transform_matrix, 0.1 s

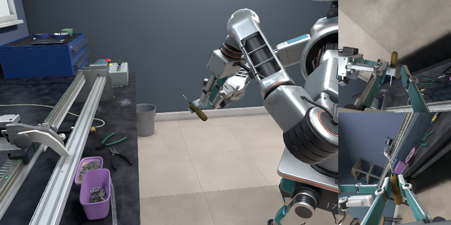R 519 396 111, 25 97 -2, 56 -16 -81, 20. L 462 423 158, 42 -16 -90, 29 96 -3, 36. Camera 149 1218 468, 46 -80 -39, -87 -50 -2
right matrix: 0.791 0.558 0.251 0.519 -0.193 -0.163 0.968 0.396 0.581 -0.813 -0.021 0.111; gripper: 0.020
left matrix: -0.863 0.286 0.417 0.462 0.242 0.957 -0.157 0.423 -0.444 -0.034 -0.895 0.158; gripper: 0.036

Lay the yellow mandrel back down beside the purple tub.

right matrix: 0.884 0.345 0.316 0.518 -0.293 -0.118 0.949 0.394 0.365 -0.931 -0.003 0.111; gripper: 0.000
left matrix: -0.830 0.321 0.455 0.455 0.280 0.947 -0.156 0.422 -0.481 -0.002 -0.877 0.149
